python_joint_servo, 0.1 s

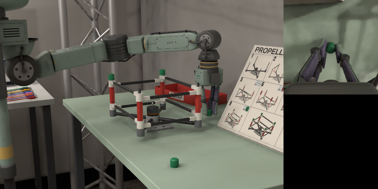R joints 11 99 92 55 -99 -94 37, 746 -417 38, 0 0 -100, -97 22 0, 20. Torso joints 578. Base. Camera -239 -1395 389, 57 80 -21, 81 -58 -3
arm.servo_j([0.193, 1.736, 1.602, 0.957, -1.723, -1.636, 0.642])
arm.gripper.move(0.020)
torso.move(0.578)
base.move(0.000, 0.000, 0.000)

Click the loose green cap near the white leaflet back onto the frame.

arm.servo_j([0.221, 1.795, 1.574, 0.922, -1.752, -1.701, 0.642])
arm.gripper.move(0.000)
